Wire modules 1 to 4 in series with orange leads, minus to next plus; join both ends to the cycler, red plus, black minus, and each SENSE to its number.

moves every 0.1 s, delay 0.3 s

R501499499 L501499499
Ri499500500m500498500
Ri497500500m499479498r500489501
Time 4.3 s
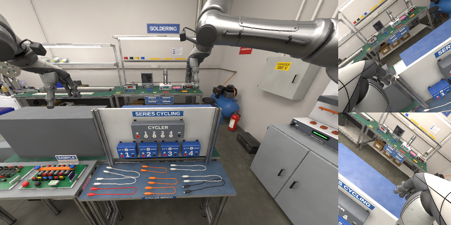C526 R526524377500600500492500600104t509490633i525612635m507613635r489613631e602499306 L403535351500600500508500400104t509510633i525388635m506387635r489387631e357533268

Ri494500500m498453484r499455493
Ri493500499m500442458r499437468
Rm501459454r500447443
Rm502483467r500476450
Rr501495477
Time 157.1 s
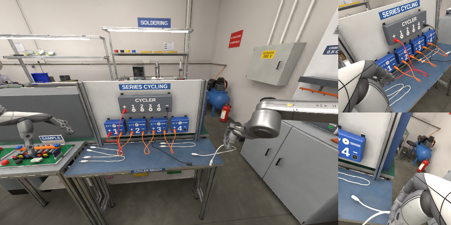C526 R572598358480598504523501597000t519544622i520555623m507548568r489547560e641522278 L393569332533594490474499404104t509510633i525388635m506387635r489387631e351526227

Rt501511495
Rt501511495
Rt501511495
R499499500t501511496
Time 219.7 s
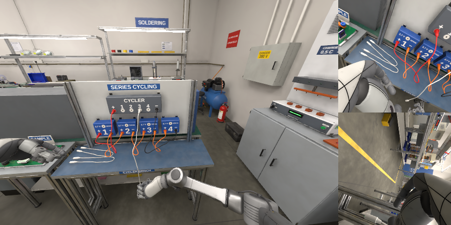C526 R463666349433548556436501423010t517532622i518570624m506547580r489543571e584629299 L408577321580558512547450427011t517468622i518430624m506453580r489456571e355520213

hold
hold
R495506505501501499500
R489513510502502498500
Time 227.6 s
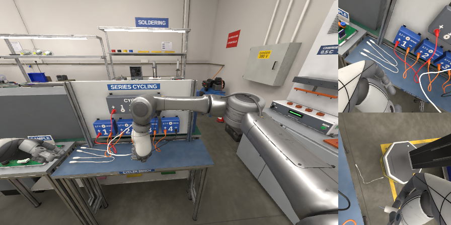C526 R466591341445576535544562435000t518541621i519562623m507548568r489546560e563537334 L408577321581558512547450427011t517468622i518430624m506453580r489456571e355520213

R499492536509487488500t503529486
R501500538509487488500t503529486
R503505537509488489500t503529486
R505509535509488489500t503529485
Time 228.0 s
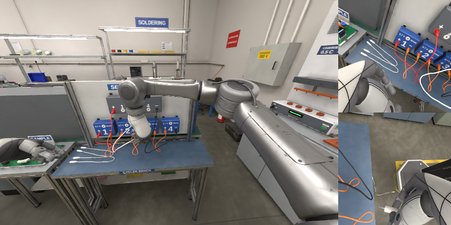C526 R465581355454582534569557455000t518541621i519562623m507548568r489546560e549526331 L408576321580558512547450427011t517468622i518430624m506453580r489456571e355520213

R506513534509488488500t503529485
R506515532509488488500t503529485
R506516530509487489500t503529486
R506517528509487489500t503529486
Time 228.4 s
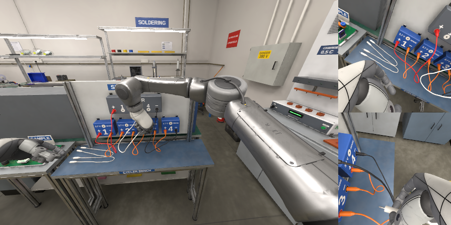C526 R467584371461585536584548476000t518541621i519562623m507548568r489546560e541526330 L408576321580558512547450427011t517468622i518430624m506453580r489456571e356520213

R506517526509488489500t503529485
R504515522507490491500t504529484
R503511517505493493500t504529485
R502506508t503529485
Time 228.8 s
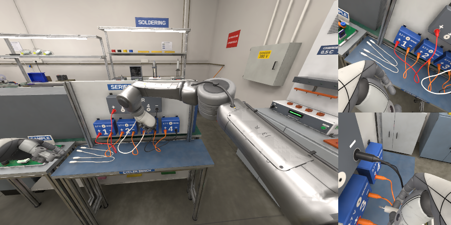C526 R469591383468587539593536496000t518541621i519562623m507548568r489546560e536528329 L408576321580558512547450427011t517468622i518430624m506453580r489456571e356520213

Rt503529485
R501499499501500500500t503529485
Rt503529485
Rt503529485
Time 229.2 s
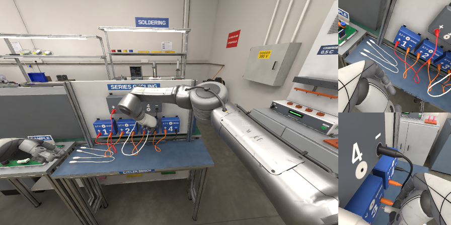C526 R470596391473587542596526508000t518541621i519562623m507548568r489546560e533530329 L408577321581558512547450427011t517468622i518430624m506453580r489456571e356520213

Rt503529485
Rt504530484i507471479
R500500503500502500500t504532483i507470478
R499501508499505500500t504532482i507469477
R499502509498505500500t504532483
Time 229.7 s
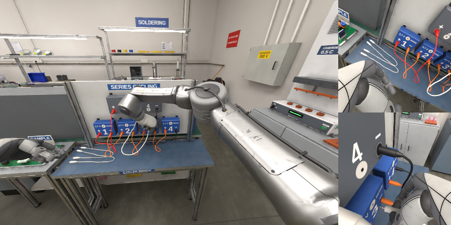C526 R470596391473587542596526509000t518541621i519562623m507548568r489546560e532530329 L408576321581558512547450427011t517468622i518430624m506453580r489456571e356520213

R500501507t504532483
R501500504502501501500t504532483
R502499502504500501500t504532483
R501499502503500500500t504532483
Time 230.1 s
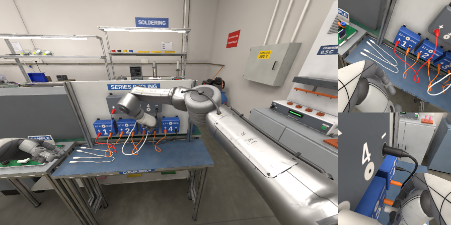C526 R469597394476588542597525503000t518542621i519562623m507548568r489546560e528533328 L408576321580558512547450427011t517468622i518430624m506453580r489456571e356520213

R501500503502501500500t504532483
R501500503t504531483
R501500503t504531483
R501499503t504531483
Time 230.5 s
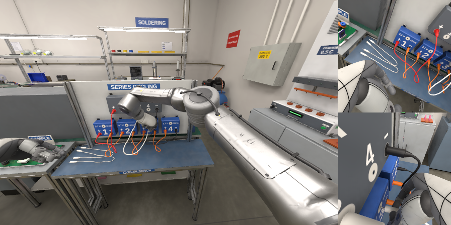C526 R469597396476586545597526503000t518542621i519563623m507548568r489546560e527533328 L408576321580558512547450427011t517468622i518430624m506453580r489456571e356520213

R501499503t504531483
R501499504t504531483
R501500504t504531483
R501500505t504531483
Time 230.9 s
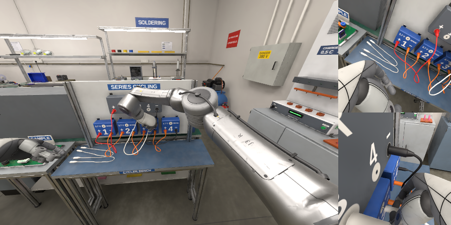C526 R469597397476586546597526502000t518542621i519563623m507548568r489546560e526534328 L408576321581558512547450427011t517468622i518430624m506453580r489456571e356520213

R502500506t504531483
R502500506t504531483
R502499505t504531483
R502499505t504531484
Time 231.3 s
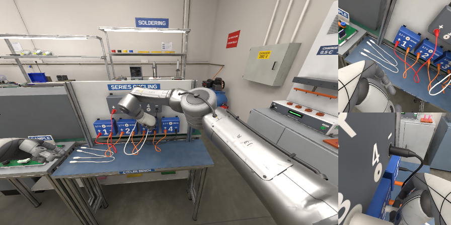C526 R469597398476586546597526502000t518542620i519563623m507548568r489546560e526535328 L408576321581558512547450427011t517468622i518430624m506453580r489456571e355520213

R502499506t504531484
Rt504531484
Rt504531484
Rt504531484
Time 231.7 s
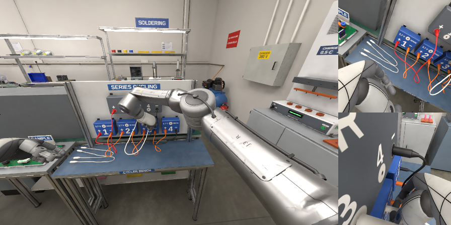C526 R469597399476586546597526502000t518542620i519563623m507548568r489546560e525535328 L408576321581558512547450427011t517468622i518430624m506453580r489456571e356520214

Rt504531484
Rt504531484
R502499503t503526487i506473481m500500501r500500501
R501499499t500510496i502487492m500499506r500498505
R501499498t499494501i500503499m500499509r500500507
R501499498t498490502i499507500m500499509r500498509
R501498497t498489502i499507501r500499506
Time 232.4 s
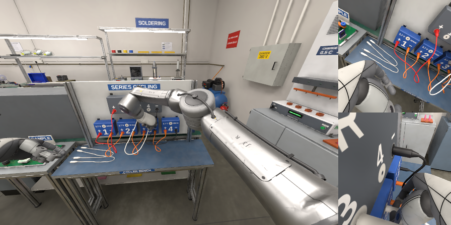C526 R469597399476586546597526502000t518542620i519563623m507549568r489546561e525535328 L408576321581558512547450427011t517468622i518430624m506453580r489456571e355520214

R501497495i499506501m500499503
R503493492t500498500m500500502
R505487488i500500501r500500501
R503477484500498501500i500498500
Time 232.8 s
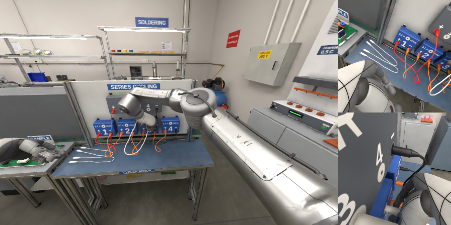C526 R469597398476586546597526502010t517532622i518570623m507547578r489544570e526534328 L408577321581558512547450427011t517468622i518430624m506453580r489456571e356520213

R499466480501495502500t500501500
R499459475501493503500
R502456472500492503500
R506456470500492503500
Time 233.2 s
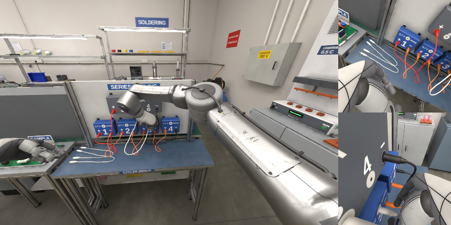C526 R469592394475585546596526504012t516531622i518571624m507547580r489544571e530529328 L408576321581558512547450427011t517468622i518430624m506453580r489456571e356520212

R508457469500492504500
R511459468501491504500
R514460467501491503500
R518462465500492503500
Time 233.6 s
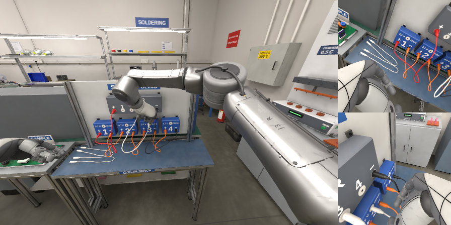C526 R469573382466583544594531515010t517532622i518570624m507547580r489544572e541515326 L408576321581558512547450427011t517468622i518430624m506453580r489456571e356520213

R521465465500492504500
R525469465500491504500
R529473464500491503500
R533477464500492503500
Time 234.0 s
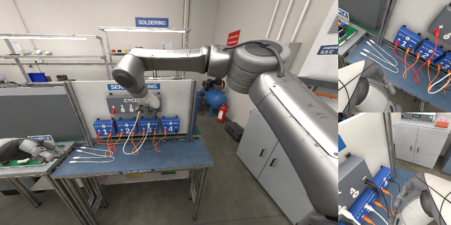C526 R474556368456580541589535528010t517532622i518570624m507547580r489544572e556503322 L408576321581558512547450427011t517468622i518430624m506453580r489456571e356520213

R536482465500492503500e547492483
R540489467500492503500
R544495469500491503500
R547502473500491503500
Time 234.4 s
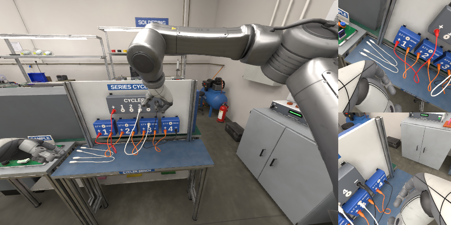C526 R488543350446576535582540541010t517532622i518570624m507547580r489544572e580496314 L408576321581558512547450427011t517468622i518430624m506453580r489456571e355520213

R548507476500492503500
R548511478500492503500
R548515481500491503500
R548518484500491503500e558526459
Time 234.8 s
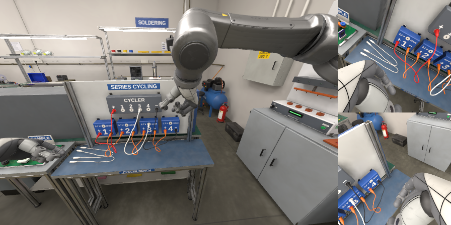C526 R504541339438573530575543550010t517532622i518570624m507547580r489544572e599498307 L408576321581558512547450427011t517468622i518430624m506453580r489456571e355520213

R548521486501492504500
R547523488501492504500
R547524490500491503500
R547525492500491503500
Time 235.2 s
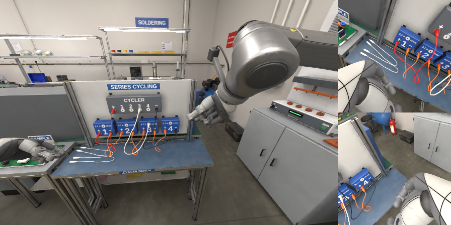C526 R524548330431569522566546560010t517532622i518570624m507547580r489544572e625508292 L408576321581558512547450427011t517468622i518430624m506453580r489456571e355520213

R547525493501492503500
R546526494501492503500
R546526496501492503500
R547525498501492503500
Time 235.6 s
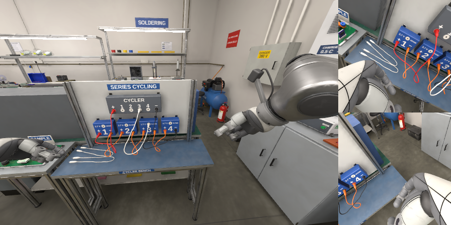C526 R544558326425565514555548568010t517532622i518570624m507547580r489544572e645521265 L408576321581558512547450427011t517468622i518430624m506453580r489456571e355520213

R547525498501492503500e501506454
R544521498502492503500
R539514497502493502500
R526507497501496501500
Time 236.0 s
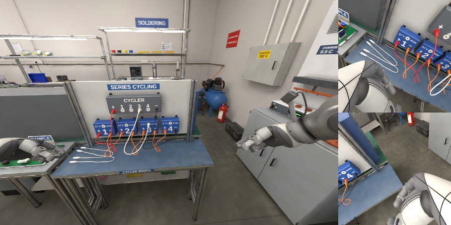C526 R564570324421561505543550575010t517532622i518570624m507547580r489544572e650524237 L408576321581558512547450427011t517468622i518430624m506453580r489456571e355520214

R510502498
hold
hold
hold
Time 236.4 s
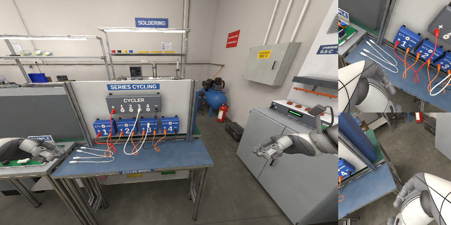C526 R580576323418557499534550580010t517532622i518570624m507547580r489544572e649527225 L408576321580558512547450427011t517468622i518430624m506453580r489456571e354520214

hold
hold
R499500499
R498500499
hold
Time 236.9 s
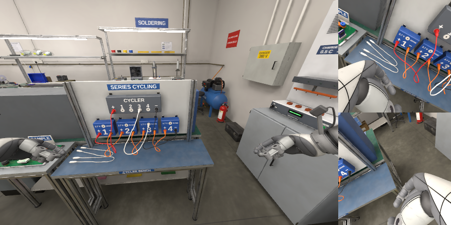C526 R580577323418558499534550580010t517532622i518570624m507547580r489544572e649527224 L408576321580558512547450427011t517468622i518430624m506453580r489456571e355520214

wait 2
L501500499
L502503500499500500500
L505507501498501499500
L508512503497501498500
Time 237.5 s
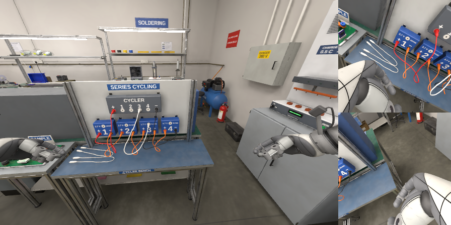C526 R580577323418558499534550580010t517532622i518570624m507547580r489544572e649527225 L408576321580558512547450427011t517468622i518430624m506453580r489456571e355520214

L511517504495501498500
L515522504494502498500
L518526505493503499500
L522530506492503499500
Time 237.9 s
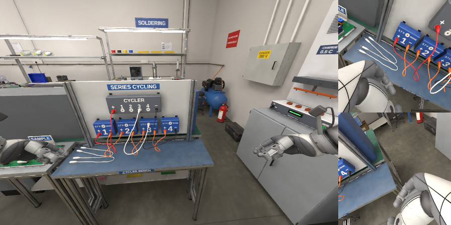C526 R580577323418558499534550580010t517532622i518570624m507547580r489544572e649527225 L410580322581557510546447429011t517468622i518430624m506453580r489456571e353522217

L526533506491503500500e494522541
L530537505490503501500e497521546
L534539505490504502500e500522550
L537542504490504504500e505525556
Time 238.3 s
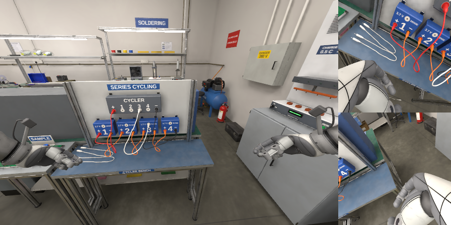C526 R580577323418558499534550580010t517532622i518570624m507547580r489544572e649527225 L418591324583556500541438433011t517468622i518430624m506453580r489456571e350530230

L540542504491504506500e510523559
L542543502491505507500e516522562
L543543500492505509500e521521562
L543543499494505511500e530521564
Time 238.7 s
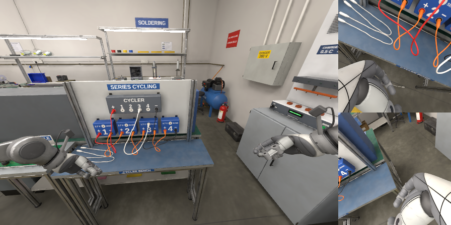C526 R580577323418558499534550580010t517532622i518570624m507547580r489544572e649527224 L432609326581557487540430441011t517468622i518430624m506453580r489456571e349540251

L543542499497505512500e535517562
L543541499499505513500e544516562
L542539498501505515500e550513560
L540536499504505515500e555510556
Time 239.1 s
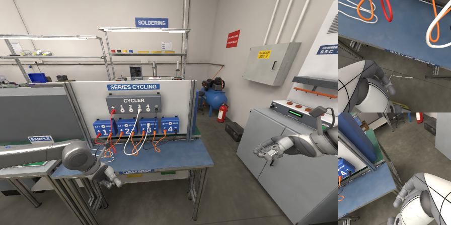C526 R580577323418558499534550580010t517532622i518570624m507547580r489544572e649527224 L451629326572564473544428447011t517468622i518430624m506453580r489456571e359550278

L538532500507505514500e559506549
L537530500510506513500e562504544
L536526502512506511500e565504537
L535522503513505510500e564503531
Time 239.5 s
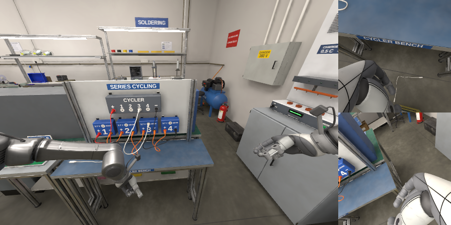C526 R580577323418558499534550580010t517532622i518570624m507547580r489544572e649526224 L470649326553579469554440441011t517468622i518430624m506453580r489456571e386556309

L535518503515505508500e564502525
L534515503516506506500e563501519
L533512503515506504500e561501513
L532509502515506502500e558501508
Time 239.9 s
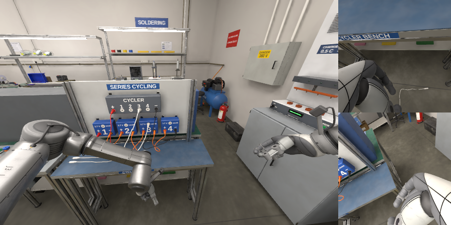C526 R579576323418558499534550580010t517532622i518570624m507547580r489544572e648527224 L486661328537591481557461427011t517468622i518430624m506453580r489456571e414557322

L530506501514506501500e553501504
L528504500513506500500e548501501
L526503499511506499500e544499499
L522501499510505498500e536498498
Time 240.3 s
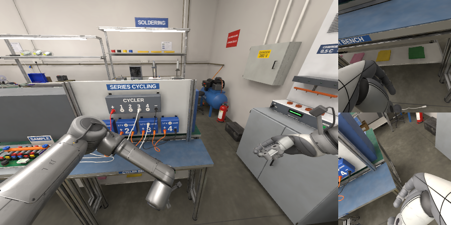C526 R579577323418558499534550580010t517532622i518570624m507547580r489544572e648527224 L499666330532595497551480417011t517468622i518430624m506453580r489456571e433558326

L519501498508505498500e529500497
L515500498506504498500e522501497
L511500498505503498500e516503497
L506500498e509503498
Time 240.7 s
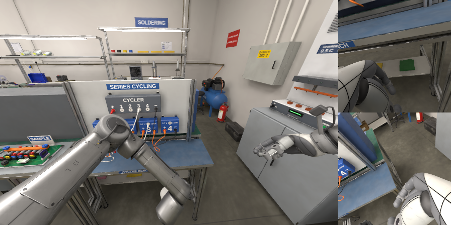C526 R579577323418558499534550580010t517532622i518570624m507547580r489544572e648527224 L510668331533594510543494410011t517468622i518430624m506453580r489456571e452557326

Le505500499
L500499499
hold
hold
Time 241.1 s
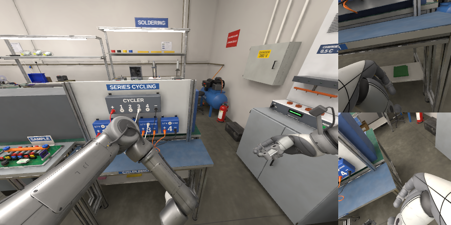C526 R579577323418558499534550580010t517532622i518570624m507547580r489544572e648527224 L516668331536592515539500408011t517468622i518430624m506453580r489456571e460558325

hold
hold
L498499499
L497499500
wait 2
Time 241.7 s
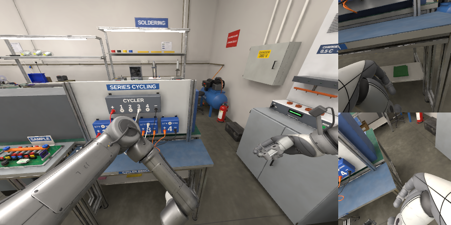C526 R579577323418558499534550580010t517532622i518570624m507547580r489544572e648527224 L516668331536592515539499408011t517468622i518430624m506453580r489456571e460558325

hold
R499500499 L499500499
R499502499e501505502 L499503499e500505500
R499506499e501510502 L499507499e500509500
R499511499e500513502 L499511499e501513500
R499515499e500516501 L499514500e501516500
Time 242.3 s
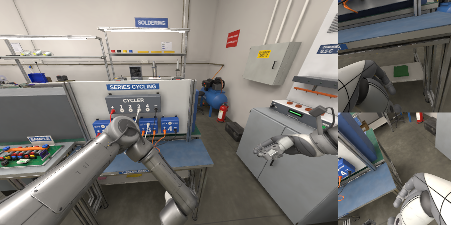C526 R579577323418558499534550580010t517532622i518570624m507547580r489544572e648527224 L515668331536592515539499408011t517468622i518430624m506453580r489456571e459558325

R499518498e500520501 L500518499e500520500
R499521498e501521502 L500521499e501523500
R499523499e501518503 L499523499e501524499
R499519499e500516503 L499520499e501521500
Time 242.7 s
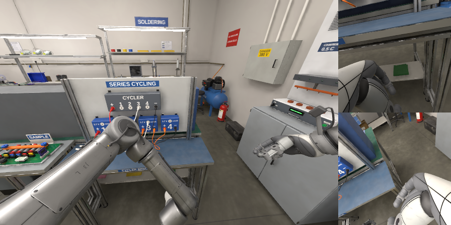C526 R579577323418558499534550580010t517532622i518570624m507547580r489544572e648527224 L515668331536592515539500408011t517468622i518430624m506453580r489456571e459558325

R499517499e500517502 L499518499e501519500
R499517499e500518502 L499517499e501519500
R499517499e500519502 L500517499e500519500
R499517499e500519502 L500518500e500520500
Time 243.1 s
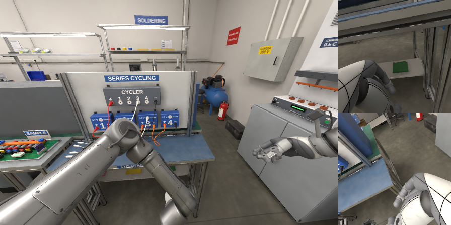C526 R579579323418558499534550580010t517532622i518570624m507547580r489544572e648527224 L515670331536592515539499408011t517468622i518430624m506453580r489456571e459559325

R499517499e500519502 L499518500e501519500
R499519499e500520502 L499519499e501520500
R500520499e500521502 L500520499e501522500
R500520499e500521502 L500520499e500522500
